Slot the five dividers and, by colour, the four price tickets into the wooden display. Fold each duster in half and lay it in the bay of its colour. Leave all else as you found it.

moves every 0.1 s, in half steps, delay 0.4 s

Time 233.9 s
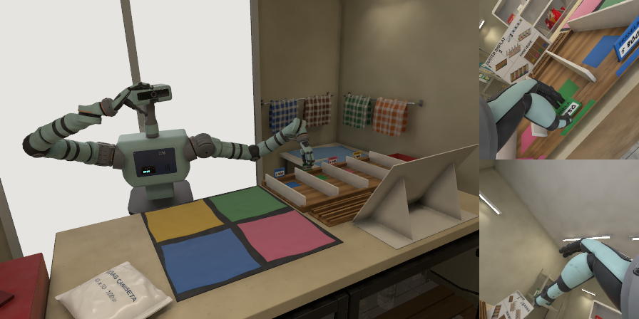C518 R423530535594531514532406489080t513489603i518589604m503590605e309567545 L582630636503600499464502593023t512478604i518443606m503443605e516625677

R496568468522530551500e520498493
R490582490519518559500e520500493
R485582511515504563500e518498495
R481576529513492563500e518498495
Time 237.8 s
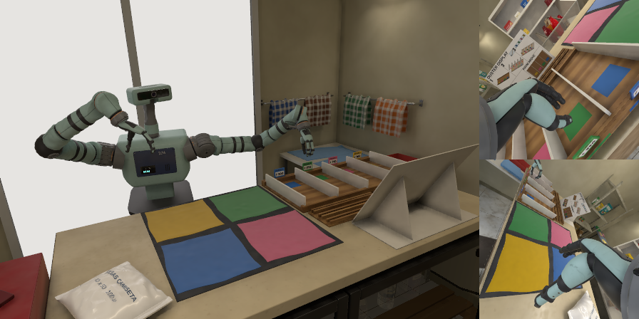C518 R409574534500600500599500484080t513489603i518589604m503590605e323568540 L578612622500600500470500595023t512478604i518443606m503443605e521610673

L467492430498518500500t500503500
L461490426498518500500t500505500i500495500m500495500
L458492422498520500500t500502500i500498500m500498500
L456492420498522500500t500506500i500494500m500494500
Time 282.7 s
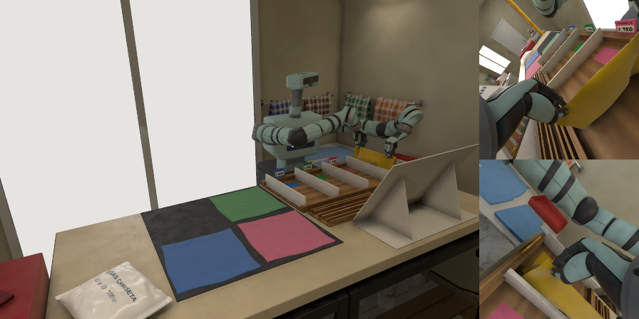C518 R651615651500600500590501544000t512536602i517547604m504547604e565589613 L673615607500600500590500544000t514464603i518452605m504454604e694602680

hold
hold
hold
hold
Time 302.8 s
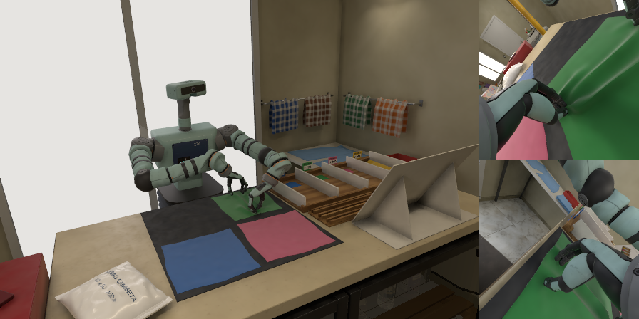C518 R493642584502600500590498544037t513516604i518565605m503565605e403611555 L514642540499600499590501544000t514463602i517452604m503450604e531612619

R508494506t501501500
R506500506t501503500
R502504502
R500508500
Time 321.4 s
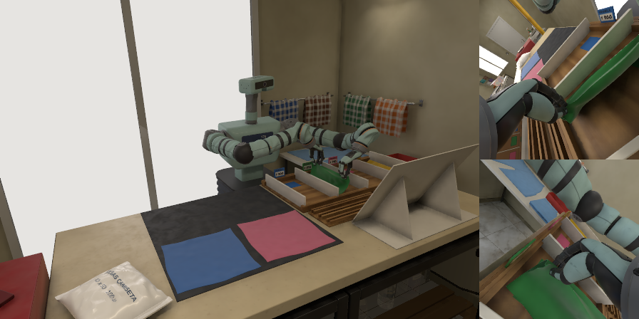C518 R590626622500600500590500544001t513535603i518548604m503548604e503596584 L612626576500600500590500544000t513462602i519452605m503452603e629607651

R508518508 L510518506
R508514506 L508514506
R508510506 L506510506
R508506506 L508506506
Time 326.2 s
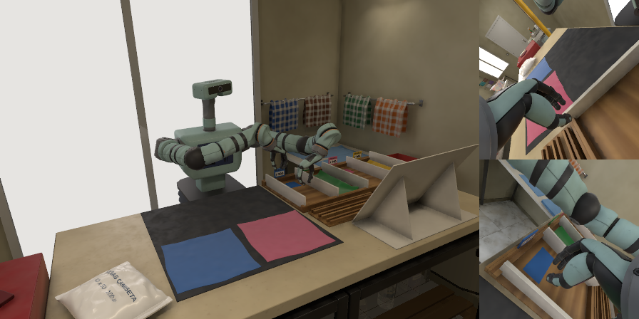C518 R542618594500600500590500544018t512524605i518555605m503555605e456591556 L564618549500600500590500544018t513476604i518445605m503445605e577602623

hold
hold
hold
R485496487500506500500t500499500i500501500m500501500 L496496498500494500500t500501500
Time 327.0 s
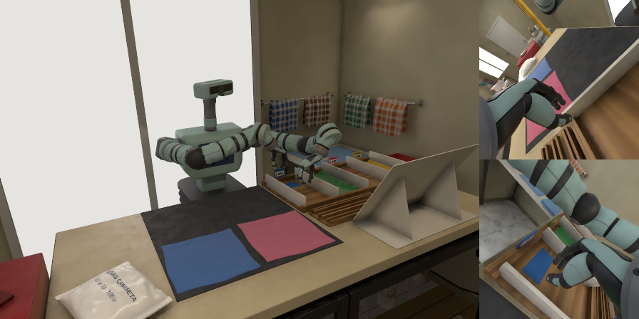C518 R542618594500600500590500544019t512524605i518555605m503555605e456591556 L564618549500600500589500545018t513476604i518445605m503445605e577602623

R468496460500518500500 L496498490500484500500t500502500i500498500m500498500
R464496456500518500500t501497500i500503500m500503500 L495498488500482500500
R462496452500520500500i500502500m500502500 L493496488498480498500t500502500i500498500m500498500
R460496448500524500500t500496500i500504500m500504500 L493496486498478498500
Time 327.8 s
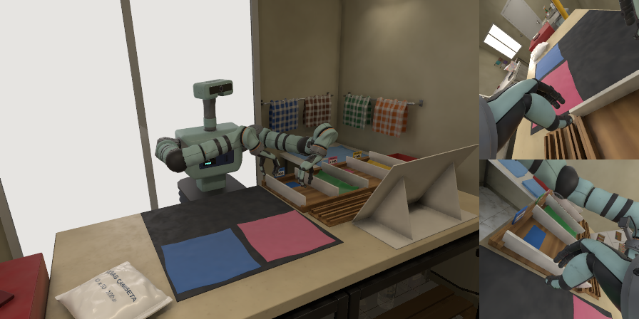C518 R528618575501600500598499518028t513519605i518560605m503560606e439589548 L563618543500600500575500566025t513479604i518442605m503442605e577603623

R463498428498532502500 L491496476498470500500t500502500i500498500m500498500
R467498426500534500500t500498500 L493496474498470500500i500498500
R471496425500536500500 L493498472500470500500t500502500i500498500m500498500
R472496423498536500500 L491498472500468500500
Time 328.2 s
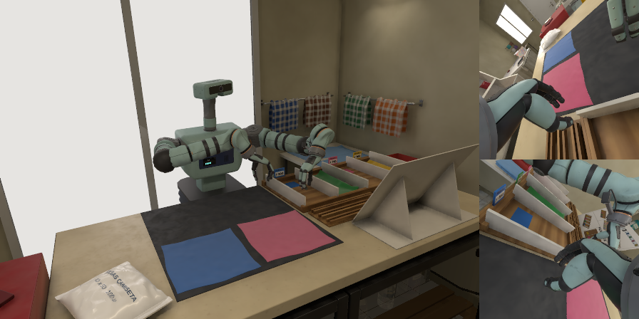C518 R520618561500600500600500496035t513516605i518563605m503564606e427588545 L562618538500600501561500580030t512482604i518440605m503440605e577602622

R472498423498536500500 L491498472498466500500t500502500i500498500m500498500
R474498423500536500500 L491496472498468500500i500499500
R478498423500534500500 L491498472500468498500i500499500
R481500425498534500500 L493498472500468498500
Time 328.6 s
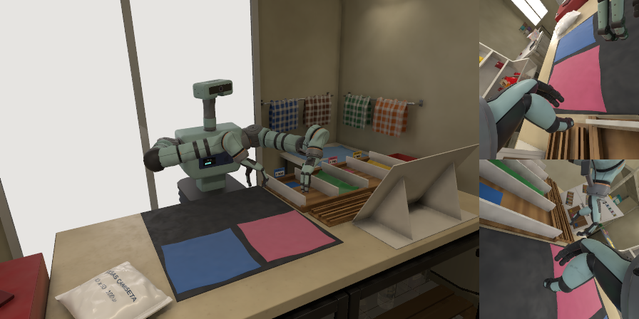C518 R514618544500600500595500470038t512514605i518565605m503565606e419586544 L561618532500600501540499591034t512484604i518437605m503437605e575601620

R483500429498534502500 L491498472498470500500t501501500i500499500m500499500
R487498433498532502500 L493498472498472500500
R493498436498530500500 L493498474498472498500
R497498442498528500500 L493498478500474498500t500501500
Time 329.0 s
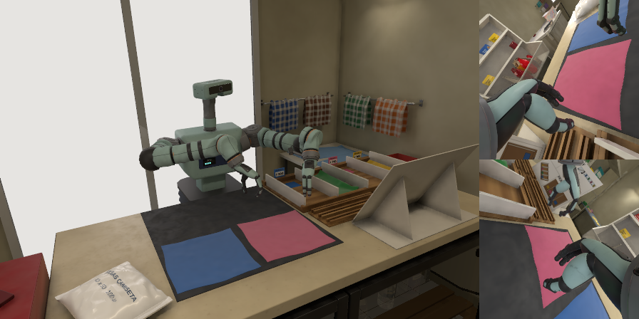C518 R509618526500600501584500446038t512514605i518565605m503565606e415585543 L560618525500600501516499599037t512485604i518436605m503436605e572599616

R501500446498526500500 L493498478500476500500
R504500452498524500500 L493498480498478500500
R506500458498522500500 L495500482498480498500
R508500462498520500500 L495504484500482500500
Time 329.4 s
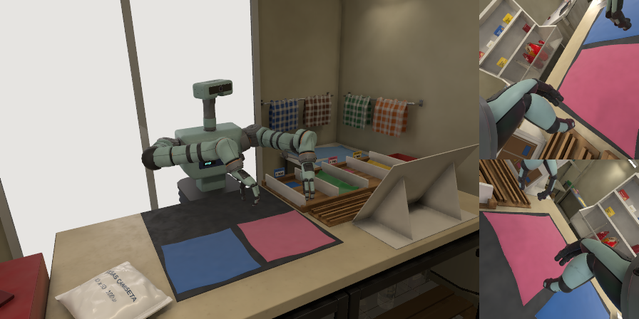C518 R507619510500600501568501427038t512514605i518565605m503565606e418584544 L559619518500600500494500600038t513486604i518435605m503435605e567597612

R510504466498518500500 L495508486500484500500
R511510470498516500500 L495514486500484498500
R511516472498516500500 L495518486498486498500
R511520472498514500500 L495518486498486500500
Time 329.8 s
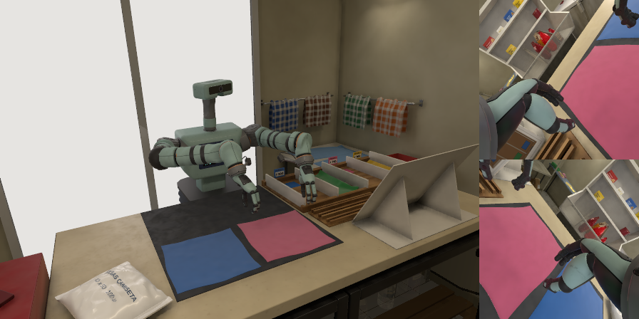C518 R507619499500600501554501416038t512514605i518565605m503565606e424584544 L558619513500600500478500597039t513486604i518435605m503435605e561595607

R509520476498512500500 L495516488500488500500
R505512488498508500500 L496506496500492500500
L498500502
hold
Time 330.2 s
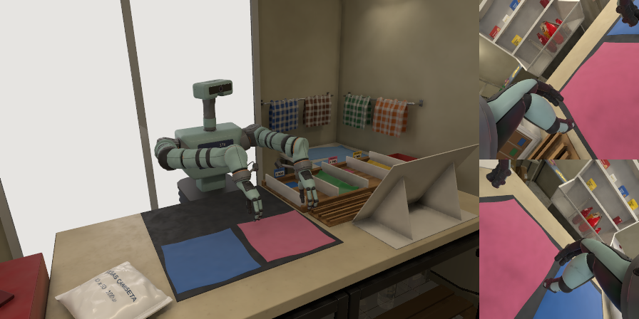C518 R510623491499600501542501409038t512514605i518565605m503565606e432586546 L557623509500600500466500594039t513486604i518435605m503435605e556595604

L498496506
hold
hold
hold
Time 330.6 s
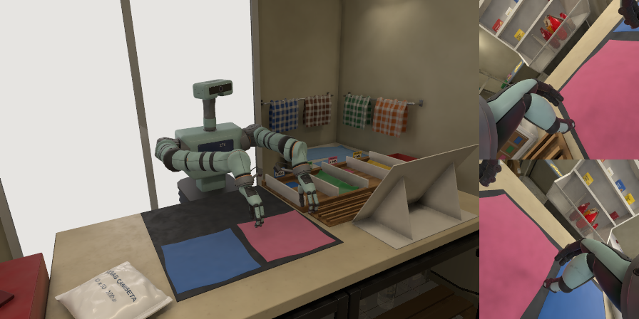C518 R511625488499600500538501407038t512514605i518565605m503565606e437588547 L557625507500600500462499592039t513486604i518435605m503435605e552595602

R502496504 L498498506
hold
L500496506
L500496506
hold
R498506504 L498506504
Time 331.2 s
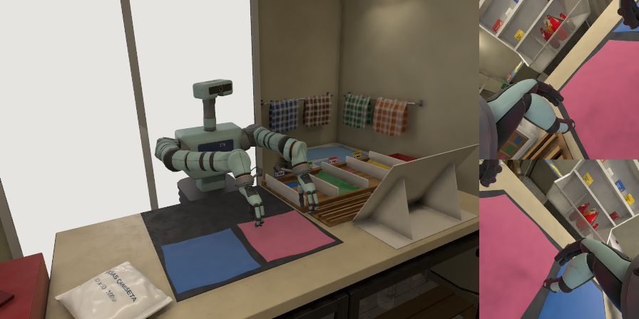C518 R511625488499600500538500408038t512514605i518565605m503565606e437588547 L556625507500600500462500592039t513486604i518435605m503435605e553595602

R498520504 L500520504
R498530504 L500530506
R500534504498500498500 L500534506
R500534504 L500534506498500500500
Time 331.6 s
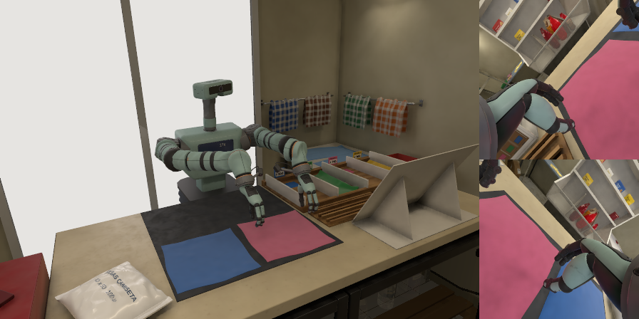C518 R511625489499600500538500408038t512514605i518565605m503565606e437588547 L557625507500600500462500592039t513486604i518435605m503435605e553595602

R498532504 L500532506
R498530506 L500530506
R498524504 L500524504
R498518504 L500518504
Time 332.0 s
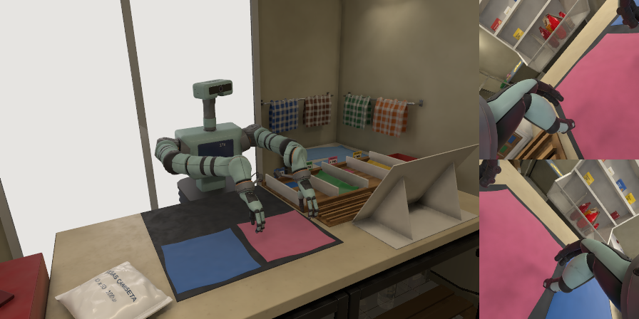C518 R511632489500600500538500408038t512514605i518565605m503565606e436591547 L557632507500600500462500592039t513486604i518435605m503435605e554599603

R498514504 L498512504
R498510504 L498510504
R498506504 L498508504
R498504504 L498504504
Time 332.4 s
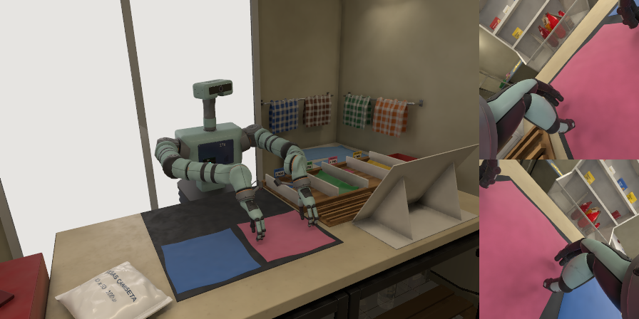C518 R511639489500600500538499408038t512514605i518565605m503565606e436595546 L557639508500600500462500592039t513486604i518435605m503435605e555603604

hold
hold
Rm501499500 Lm501501501
hold
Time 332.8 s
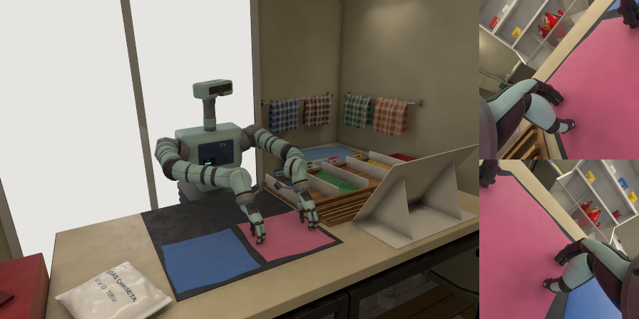C518 R511642489500600499538499408038t512514605i518565605m503565605e435596546 L557642508500600500462500592039t513486604i518435605m503435605e555605604

Rt500503500i500498500 Lt500498500i500502500
Rt501510498i500494499m500496499 Lt500491499i500506499m500502499
Rt501516497i499490498m500494499 Lt501485498i499510499m500505499
Rt501517496i499491498 Lt501484497i499510498m500506499
R500502500t501514497i500493499m500494499 L500502502t501486497i500508498m500507499
Rm500494500 Li500505499m500507499
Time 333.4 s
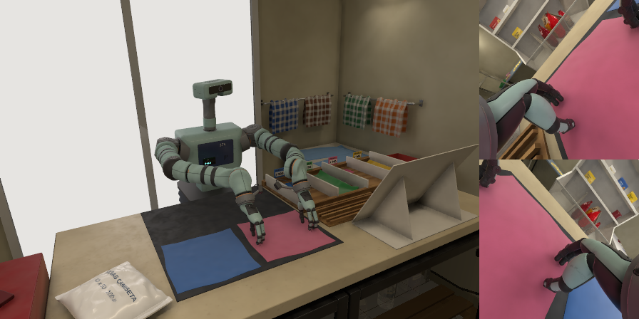C518 R511642489500600499538499407038t513514605i518564605m504566605e436597546 L557642508500600499462501592038t513486604i518435605m503435605e555605604

Rt500499501i500499500 Lt499512503i501493502m500501501
Rt499496502i500501501
Rt499485503i500509502m500500501 Lm500501502
Lt499508501i500495501
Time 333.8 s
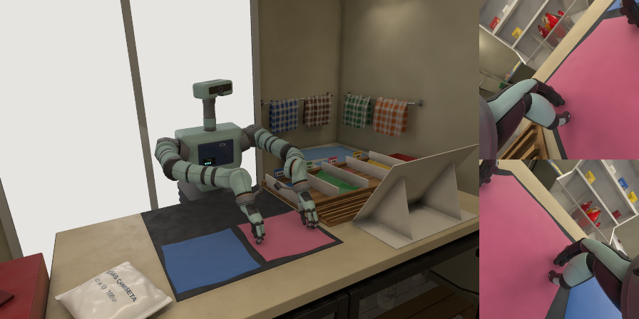C518 R511642489500600499538499408015t514530601i517554603m504562604e436597546 L557642507500600499462501592016t514470602i517446603m503438604e555605604

Lt499507500
Rt500495501 Lt500505500i500499500
Rm500498500 Lt500504500
R500498502500500500500t500497501 L500498502500500500500t501500500i500501500
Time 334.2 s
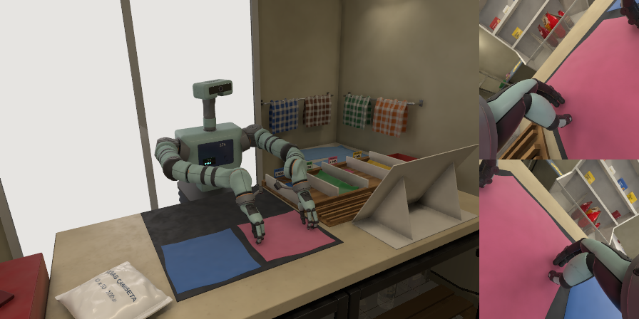C518 R511642489500600499538499408019t513527603i517555605m503562605e436597546 L557642508500600499462501592026t513478604i518441605m503438605e555605604

Lt500498500m500502500
Rt500497501 Lm500502500
Rt500497500m500499500
hold
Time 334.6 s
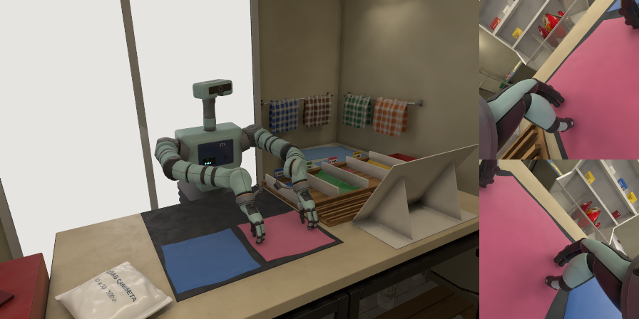C518 R511642489501600499538499408030t513519604i518561605m503562605e436597546 L557642508500600499462501592034t512484604i518438605m503438606e555605604

R496498504t500491500i500505500m500505500 L498498506t500505500i500495499m500496499
R496496504t501490500m500506500 L498496506i500495500m500494499
R496494504t501491500m500506500 L498494506m500494499
Rt500493500m500503500
R498498504t499500500 L500498504502500500500m500499500
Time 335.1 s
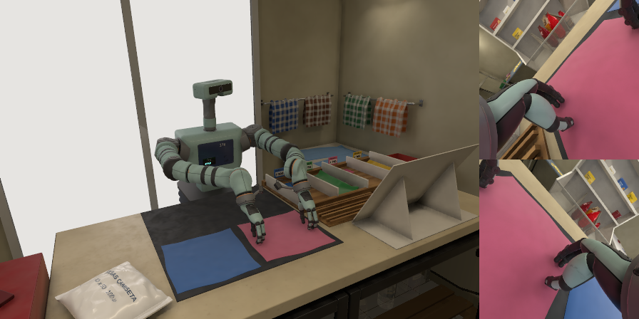C518 R512642489500600499538499408030t512518604i518561605m503561605e436596546 L557642507500600499462501592031t513483604i518439606m503439606e555605604

R498504504t500503500m500499500 L500504504
R498504504t500504500 L498504504
Rt500507500i500497500m500498500 Lm500501500
Rt501512499i500492499m500496499
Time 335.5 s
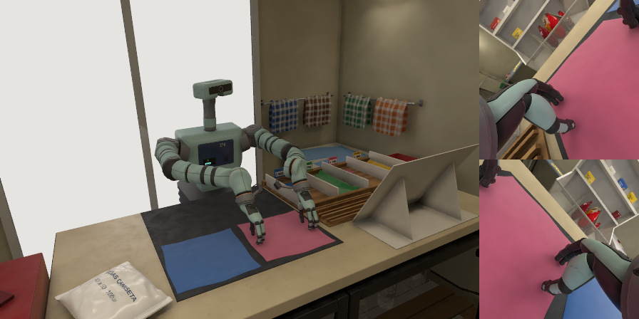C518 R511642489500600499538499408045t513508604i518566605m503567605e435596546 L557642508500600499462501592041t513487604i518434606m503433605e556605604

Rt501518497i500489498m500494498
Rt501516498m500494499 Lm500502501
Rt501510499i500496500m500496500
Rt499491501i500510501m500505501 Li500501499
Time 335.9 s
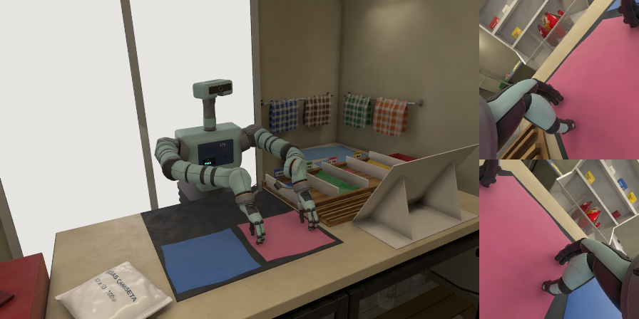C518 R511642489501600499538499408044t513510604i518566605m503567605e435597546 L557642508500600500462500592041t513487604i518433606m503433605e555605604

Rt499488501 Lm500502500
Rt499487501i500509501m500505501
R498502502t500502501i500496501m500496501 Lt500495500i500505500m500506500
Ri500496501m500496501 Lt500495500i500504501m500505500
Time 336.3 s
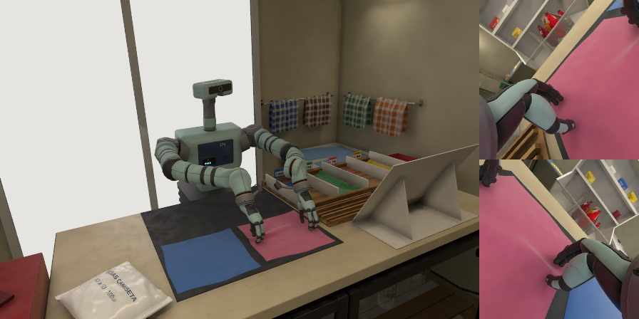C518 R511642489500600499538499408024t513521603i518555604m503561604e435597546 L557642508500600500462500592041t513487604i518434606m503433605e555605603

Ri500495500m500495500 Li500504501m500502500
Rt500504500i500494500m500494500 Lt500496500i500504500m501500500
Rm500494500 Lt500496500i500505500
Rt500504499i500496499m500499499 Lt500496500m500501500
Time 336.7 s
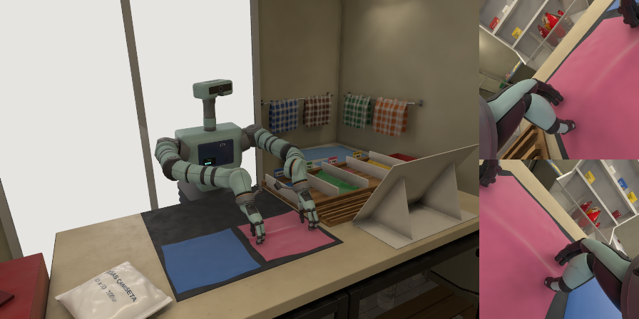C518 R511642489501600499538499408035t513517604i518564605m503564605e435597546 L557642508500600500462501592040t512487604i518436605m503434605e555605603

Rt500513497i500492497m500496498 Lt500496500m500501500
Rt501520495i500489497m500494498 Li500503499
Rt502520494i500490497m500494498 Lt501490498i500507498m500505499
Rt501514496m500496499 Lt502483496i499511497m500508499
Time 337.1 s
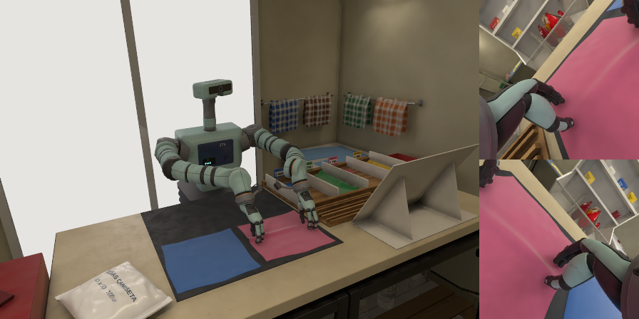C518 R511642489501600499538499408027t513519605i518558606m503560606e435597546 L557642508500600500462501592033t513483605i518441605m504433605e555605603

Rt500503500i500499500m500498500 Lt502481494i499511497m500508498
Rt499498501i500501501m500500501 Lt501486496m500508499
Rt499496501 Li500505499m500508499
Rt499496502i500501501m500500501
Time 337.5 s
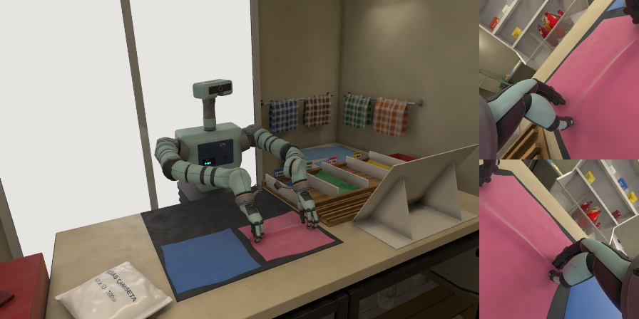C518 R511642489500600499538499408005t514534601i518547603m503555604e435597546 L557642508500600500462500592029t513481605i518445605m503433605e555605603

Rt500496502i500502501m500500501 Lt499514504i501489503m500505501
Rt500496502 Lm500504502
hold
Lm500504501
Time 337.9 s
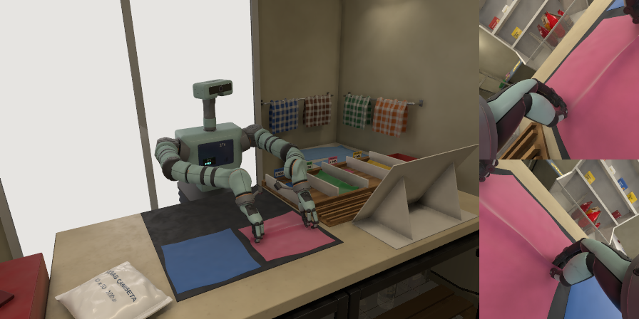C518 R511642489501600499538499408005t513533602i518548604m503554604e435597546 L557642508500600500462500592004t514464600i517455603m503439604e555605604

Rt500496501 L498502504500500500500m500505500
hold
hold
R498498502 L498498504500500500500
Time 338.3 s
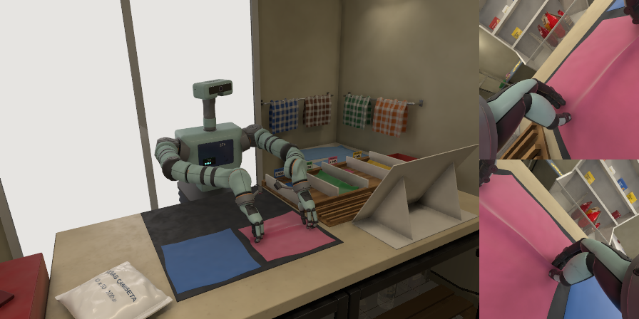C518 R511642489501600499538499408007t513532603i518549604m503554604e435597546 L557642508500600500462501592020t513476604i518445605m503442606e555604604

Lm501505499
Ri500501501 L500498504
R498498504 Lm501502499
L498496504m500501499
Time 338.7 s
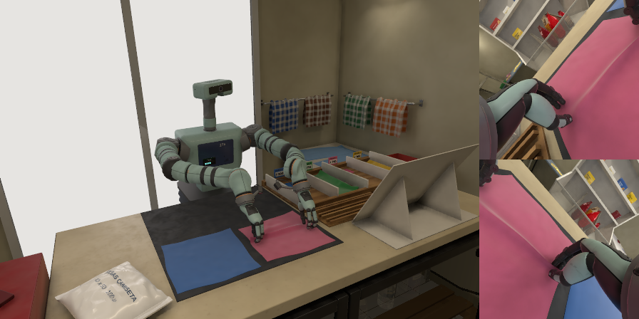C518 R511642489501600499538499408007t513531603i518549604m503553604e435597546 L557642507501600499462501593022t513477604i518444605m503443606e555605604

Lm500499499
Lm499497500
R498500504498500500500i500501500 L498496504t500502500i500498500m499495500
R498500506496500498500t499496501i500504501m500502501 L498492504496500500500
R498502506494500498500t499494501i500505501 L498488506492500498500t500504500i500497500m500496500
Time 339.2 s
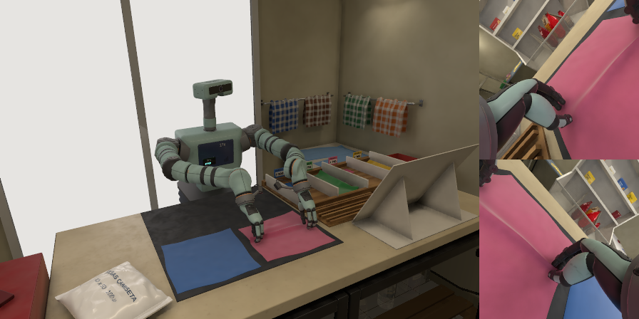C518 R511642489501600499538499408009t513529604i518550605m503553605e435597546 L557642507501600499462501593020t513478604i518444605m504447605e555605604

R498502506t500488501i500510500m500507500 L498488506t500504500i500497500m500496500
R496502508t500492501i500506500m500502500 L498490506i500497500
R496500508t500485501i500510499m500507500 Lt500505500i500495500m500495500
R496500508t499487501i500503500m500502500 L498496504
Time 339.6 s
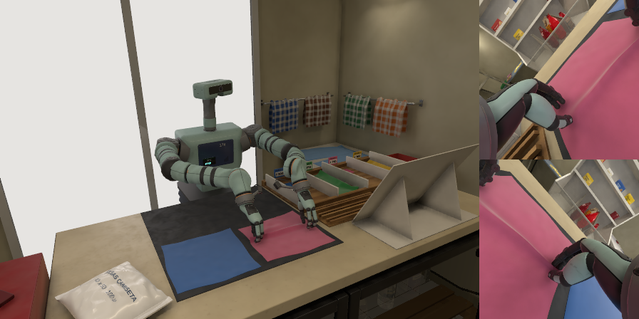C518 R511642489501600497538497408010t513530603i518551605m503554605e434597546 L557641507501600497462503592024t513479604i518442605m503442605e556605604

R496500508t499480501i500506500m500507500
R496500508t499481501 L498496506t500501500
R498500508t500482501
Rt500485500m500501500
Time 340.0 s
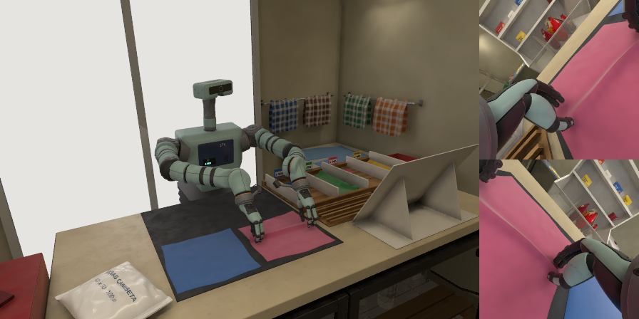C518 R511642490501600496538495408022t513525603i518560605m503559605e433596545 L557640508502600496462505592034t513484604i518437606m503437605e558605605

hold
hold
hold
Rt500493501 L498496504
